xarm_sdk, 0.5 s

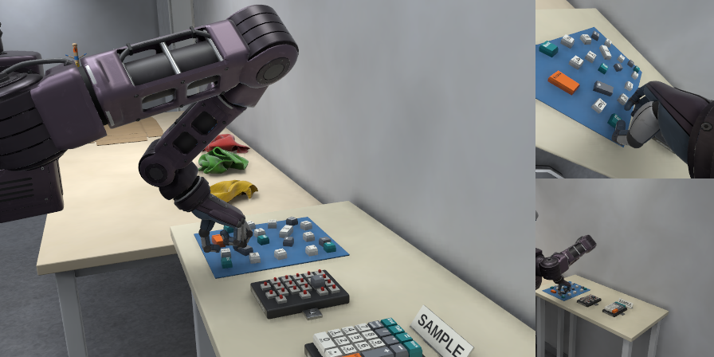R 377 -53 26, 0 0 -100, 94 -33 0, 12, tips 15 23 90, 14 57 92, 6 37 62, -9 34 55, -18 33 50. Base. Camera -20 -859 428, 50 82 -29, 85 -53 -4
arm.set_servo_cartesian([377.4, -53.2, 25.9, -179.8, 0.2, 70.7])
arm.set_gripper_position(123)
arm.move_thumb(14.7, 22.5, 90.2)
arm.move_index(14.4, 56.6, 91.6)
arm.move_middle(5.7, 37.0, 62.1)
arm.move_ring(-8.5, 33.6, 55.0)
arm.move_little(-18.1, 32.7, 49.5)
base.move(0.0, 0.0, 0.0)

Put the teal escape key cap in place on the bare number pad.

arm.set_servo_cartesian([376.9, -53.1, 3.5, -179.8, 0.2, 70.7])
arm.move_thumb(14.8, 21.7, 89.8)
arm.move_index(14.5, 56.5, 91.9)
arm.move_middle(5.7, 37.1, 62.2)
arm.move_ring(-8.5, 33.6, 55.2)
arm.move_little(-17.6, 32.7, 48.8)
base.move(0.1, 0.0, 0.0)
